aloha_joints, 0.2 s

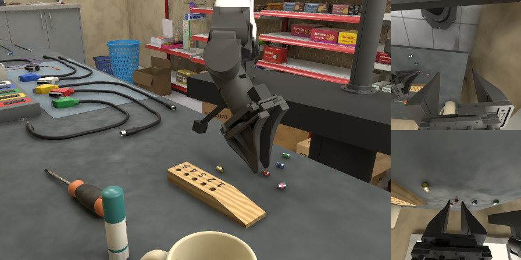R joints 33 35 103 12 56 -43, 418 11 18, 5 69 -72, -100 8 0, 26. L joints 12 3 102 71 89 15, 315 232 172, 7 -4 -100, -5 100 -4, 75. Camera 900 324 317, -66 -65 -38, -70 72 0
[0.205, 0.057, 1.775, 1.234, 1.548, 0.257, 1.00, 0.569, 0.608, 1.800, 0.207, 0.982, -0.759, 0.34]

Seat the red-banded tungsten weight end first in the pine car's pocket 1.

[0.205, 0.057, 1.775, 1.234, 1.548, 0.257, 1.00, 0.568, 0.614, 1.801, 0.193, 0.982, -0.757, 0.34]
